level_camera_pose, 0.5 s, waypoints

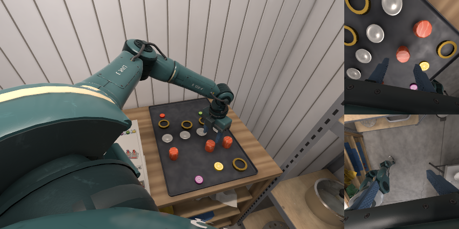R 338 197 -357, 0 100 0, 35 0 -94, 110. L 168 529 459, -1 100 0, 59 1 -81, 57. Base. Head 50 42. Camera 634, 0 67 74, 100 0 0
R585549161500600500535500406110 L542632365499600500559501419057 B500500500 E500500

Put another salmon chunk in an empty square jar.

R584549161 L543637365499600500559501419057 E499500
